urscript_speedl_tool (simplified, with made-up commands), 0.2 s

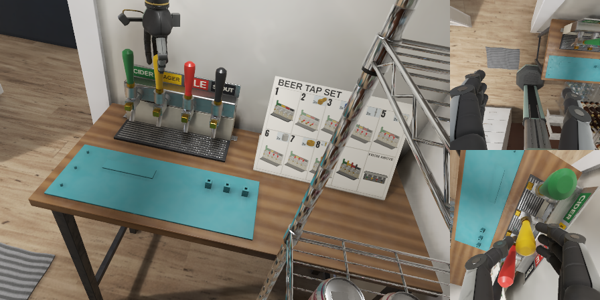R -138 394 795, 1 100 -2, -34 2 94, 41, tips 0 -29 145, 23 26 146, 0 30 147, -23 26 146. L -573 128 760, 0 100 0, 98 0 -17, 126, tips 0 76 145, 23 -74 147, 0 -74 147, -23 -74 147. Base. Camera 671, 8 66 75, 99 -12 0

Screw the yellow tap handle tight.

right: speedl(in_tool([-0.004, -0.001, -0.002, -0.02, -0.02, -2.03]), a=5)
right: rq_move(176)
right: set_thumb([0.000, 0.000, 0.000])
right: set_index([0.000, 0.000, 0.000])
right: set_middle([0.000, -0.005, -0.001])
right: set_ring([0.000, 0.000, 0.000])
left: speedl(in_tool([0.000, 0.000, 0.000, 0.00, 0.00, 0.00]), a=5)
left: rq_move(0)
left: set_thumb([0.000, 0.000, 0.000])
left: set_index([0.000, 0.000, 0.000])
left: set_middle([0.000, 0.000, 0.000])
left: set_ring([0.000, 0.000, 0.000])
set_base([0.000, 0.000, 0.00])
